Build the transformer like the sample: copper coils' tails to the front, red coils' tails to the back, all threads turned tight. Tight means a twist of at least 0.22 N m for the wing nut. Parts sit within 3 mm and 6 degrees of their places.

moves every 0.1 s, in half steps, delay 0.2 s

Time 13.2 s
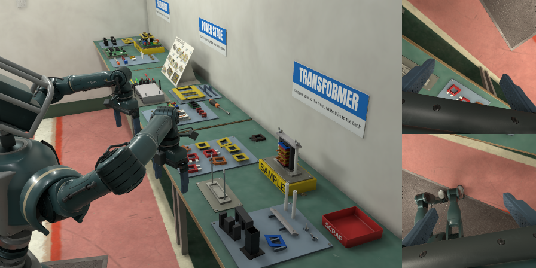C525 R472668518500600500571500430110e454613445 L425668615500600499429501570110e353628628

hold
B503501498
B510502494
B520504487
B529507481
B538509475
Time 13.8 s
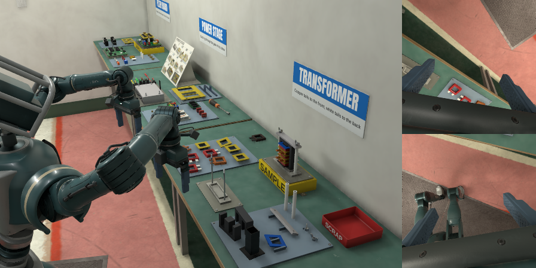C525 R474668518500600500570500429110e455613445 L427667616500600499430501571110e354628629

B546510470
B553511466
B558512463
B561512461
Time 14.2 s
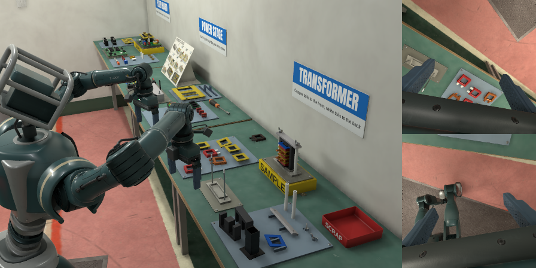C525 R484668524500600500564500423110e459613452 L446668625500600499436501577110e372628642

B564513459
B566513457
B564513458
B562512460
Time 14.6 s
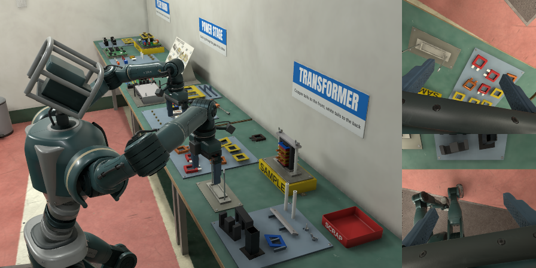C525 R501668531500600500554500416110e467613462 L476668636500600499446501584110e404628662

B559512462
B554511465
B548510469
B540509474
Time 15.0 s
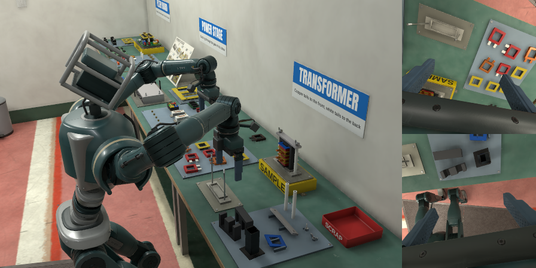C525 R518668535500600500543500410110e476613471 L506668643500600499457501590110e439628678

B532507479
B523505485
B513503491
hold
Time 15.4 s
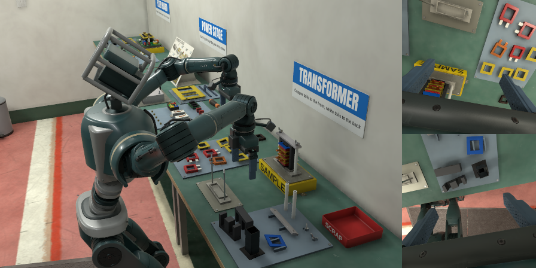C525 R529668537500600500536500407110e483613477 L525668645500600499464501593110e463628686

hold
hold
hold
hold
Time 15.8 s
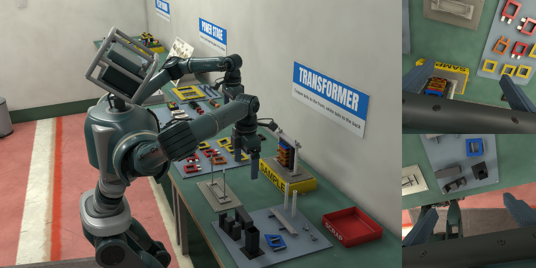C525 R530668537500600500535500406110e484613478 L527668645500600499465501594110e467629687

hold
hold
hold
R502502493500504500500
R501502487502508499500
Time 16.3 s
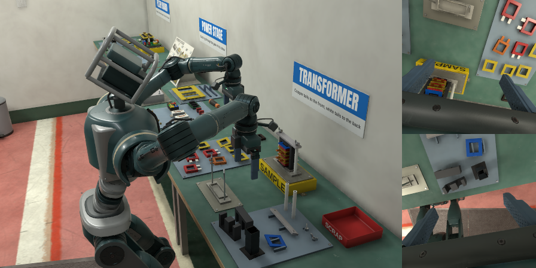C525 R530668537500600500535500406110e484613478 L527668645500600499465501594110e467628687

R502504478504512499500
R504508471504516500500e485520478
R502512465505518502500e482524475
R501514463507522502500e480532469
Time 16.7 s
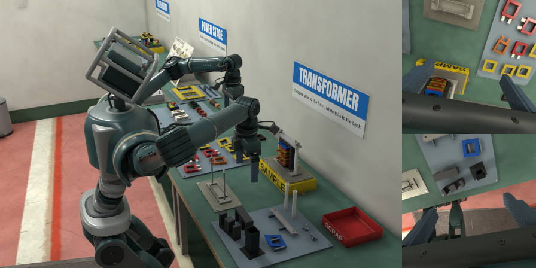C525 R531669533501600502528502404110e482615475 L527668645500600499465501594110e467628687

R500520461509524501500e481542467
R499528462510524503500
R499536468510524505500
R498540477511524507500
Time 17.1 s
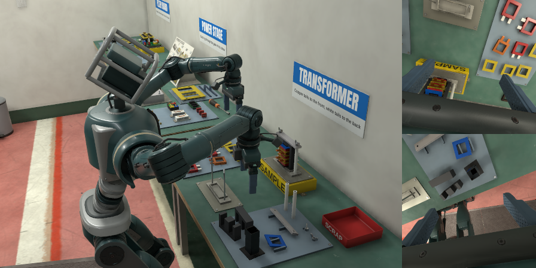C525 R531673525500600508511508401110e478622469 L527668645500600499465501594110e467629687

R495546487512524508500e498568477
R496550500511520511500e508574482
R497552514511516511500e518576491
R495552527511512511500e525574499
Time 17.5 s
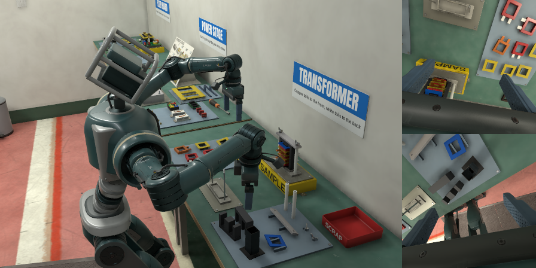C525 R530682521497598518492518402110e476637462 L527668645500600499465501594110e467629687

R496550540509508512500
R496546553506504511500e545572517
R496540563503500507500e553570527
R496532570500496506500e558550536
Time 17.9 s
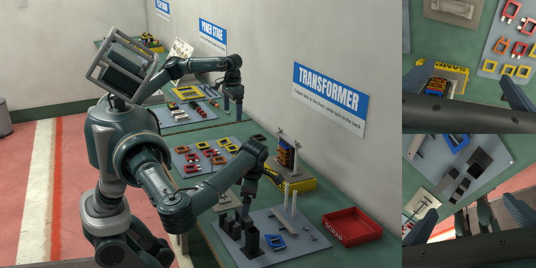C525 R530694528490596526482524404110e481653461 L527668645500600499465501594110e467629687

R495526572497494503500e560532541
R495520570494492500500e560524546
R492512569491490499500e559518548
R493508567490490495500e558506553
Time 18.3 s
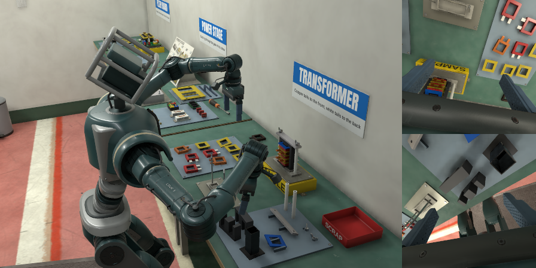C525 R529701543486596524485522404110e494666469 L528668645500600499465501594110e467629687

R495506560488490492500e554492552
R494502552488490490500e546490547
R495498544488492490500e541484546
R496498536488492490500e534478540
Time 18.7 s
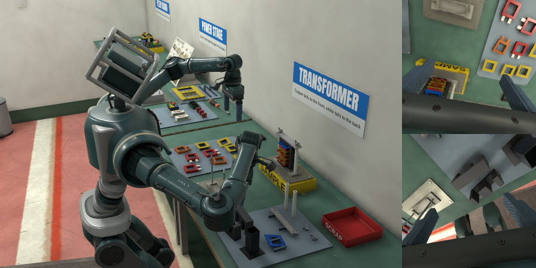C525 R528702557488598515493514401110e507667480 L528668645500600499465500594110e467629687

R498498529488494490500e529480538
R498496524490496491500e523482532
R500498517492496490500e517482528
R500498511493496494500e512486519
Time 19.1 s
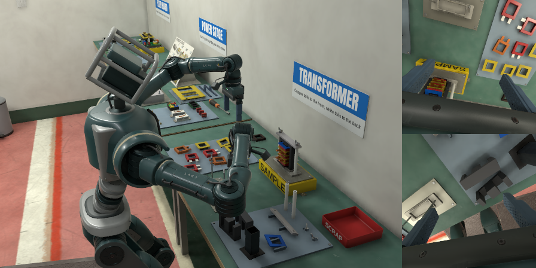C525 R527702565495600504499504400110e515663489 L528668645500600499465501594110e467629687

R500498506497498497500e508492514
R501500504499500498500e503496507
hold
hold
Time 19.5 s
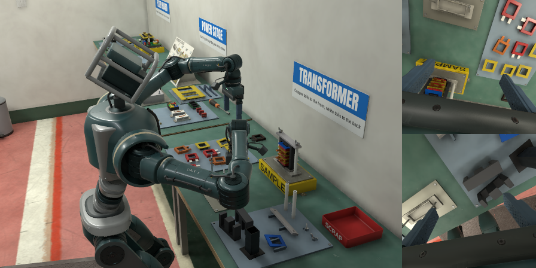C525 R527702567500600500501500400110e518660494 L527668645500600499465501594110e467628687

hold
hold
R494508489500516500490 L485512506500500500497
R488518479500534500472 L466528513500502500490
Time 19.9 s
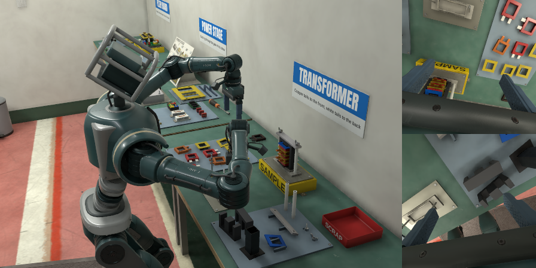C525 R527702568500600500501500400110e518660494 L528668645500600499465501594110e467628687

R484528470500550500500 L446546520500504500500
R481534462500560500464 L431558526500504500493
R478538459500566500500 L423564529500504500500
R478540459500568500465 L421566530500506500493
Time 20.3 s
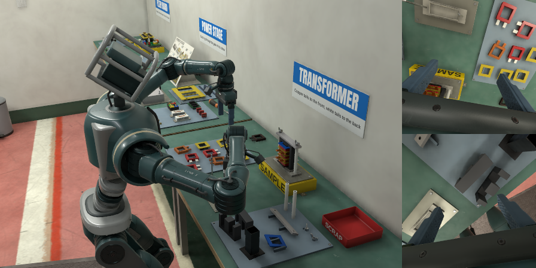C525 R525706562500600500472500404087e515661490 L519675649500600500467500594096e463631694

R479544461500568500500 L421566530500506500500
R480546463500564500478 L420568530500504500493
R486542473500548500500 L421568530501504502500e431530539
R492534484500532500500 L423570529501506502494e431530532
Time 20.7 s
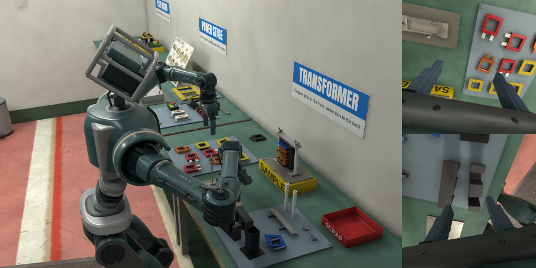C525 R520716553500600500428500431051e508664480 L501690656501600500470500595082e449638706

R497520493500518500500 L429570527e431534528
L438568523500504500500e438532521
R500500500 L457556516500504500500
L476540509
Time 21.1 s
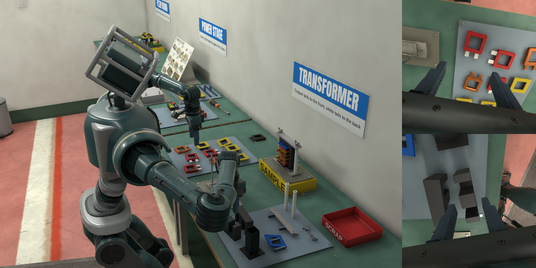C525 R518722550500600501415500448042e503665476 L485706662501600500473500596073e433646714

L491520504
L498506501
hold
hold
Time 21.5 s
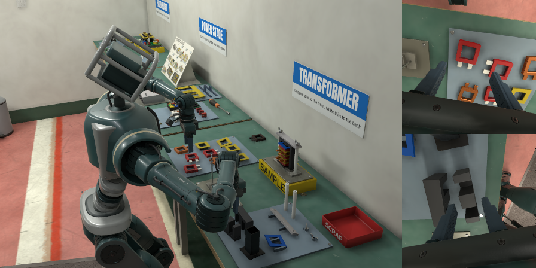C525 R518722550500600501415500448042e503665476 L480713664500600500475500597073e427650716

R503514501
R503528501
R503534501
R500532500
R500530500
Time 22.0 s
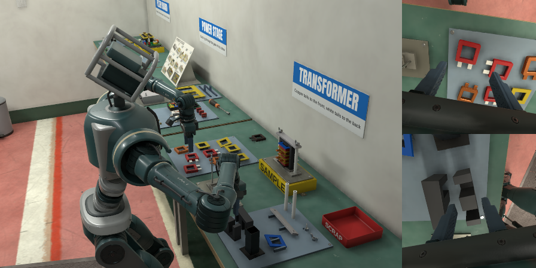C525 R518725551500600501415500448042e504666477 L480713664500600500475500597073e427650716

R500526500
R500516500
hold
hold
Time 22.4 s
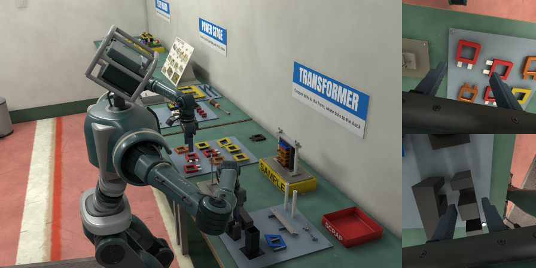C525 R519732551500600501415500448042e504668477 L480713664500600500475500597073e427650716

R500498500500502500474
hold
R500500500
hold
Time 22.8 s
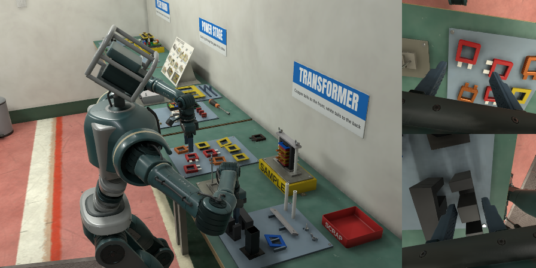C525 R519732551500600501414500448042e504668477 L480713664500600500475500597073e427650716

hold
hold
hold
hold
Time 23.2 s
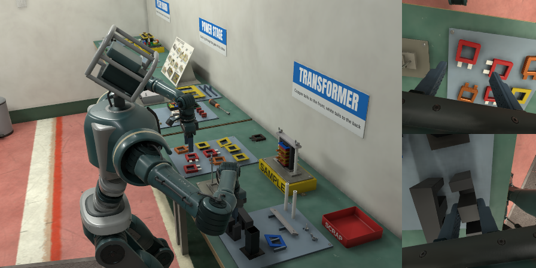C525 R519732551500600501414500449028e504668477 L480713664500600500475500597073e427650716

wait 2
R500480500
R498462505
R485456529499502498500e524490523
R471460558499506498500
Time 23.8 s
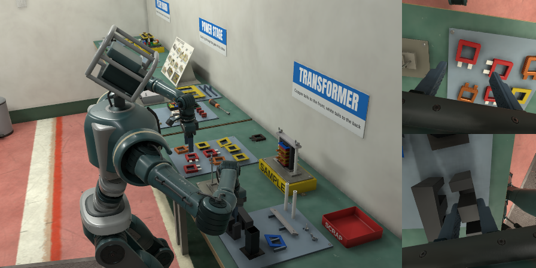C525 R519730551500600501414500449028e504668477 L480713664500600500475500597073e427650716

R461472577500508500500
R454486588500506500500
R451494591500506500500
R451494591500508500500
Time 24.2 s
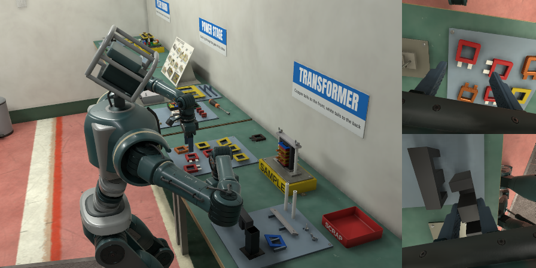C525 R512723564500600500412500452028e512669486 L480713664500600500475500597073e427650716

R451492591500508500500
R453492590500508500500
R453494590502506499500e519510613
R457496591502506499500e508508612
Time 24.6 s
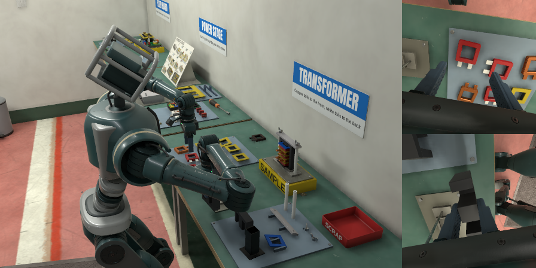C525 R501722585500600500410500457028e523675510 L480713664500600500475500597073e427650716

R485500589500508500500e501504598
R515506586500506500500e497502576
R549512567502504499500e497500542
R568516545e500496513
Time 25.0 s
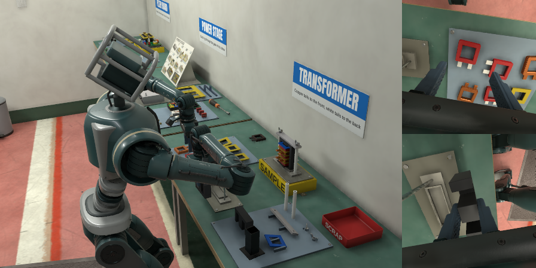C525 R495722605500600499407500463028e526677535 L480713664500600500475500597073e427650716

R564512527e501494504
R546506515e502494499
R524502506
R508498499
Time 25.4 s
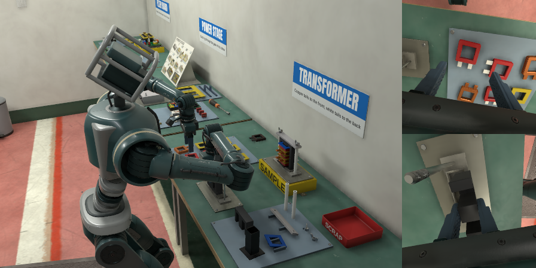C525 R508726614500600500407500464028e525677541 L480713664500600500475500597073e427650716

hold
R502496499500502500500
hold
hold
